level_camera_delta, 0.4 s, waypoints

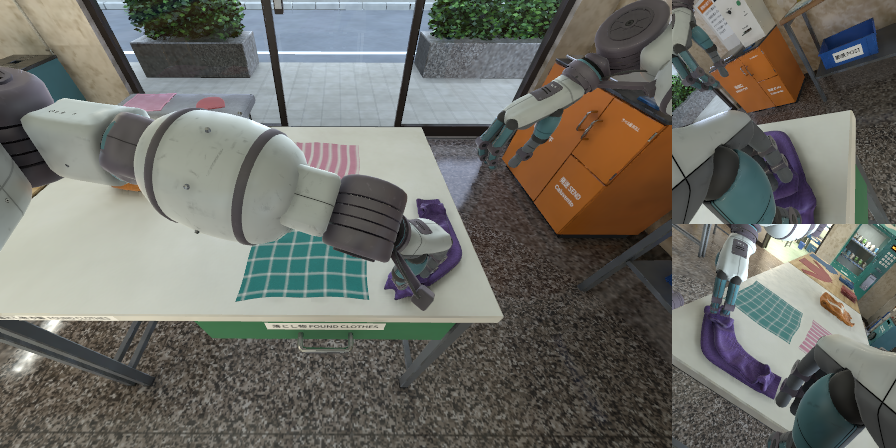R 378 338 497, -1 100 0, -100 -1 -3, 31, tips 21 32 153, 30 83 155, 6 84 154. L 147 433 259, 3 100 3, -81 5 -58, 31, tips 21 -32 153, 30 -84 155, 6 -84 155. Base. Head 0 48. Camera 1275, 0 74 67, 100 0 0

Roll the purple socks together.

R500500500500500500499t500500500i500500500m500500499 L500506500500500500501t500500500i500500500m500500500 B500500500 E504499
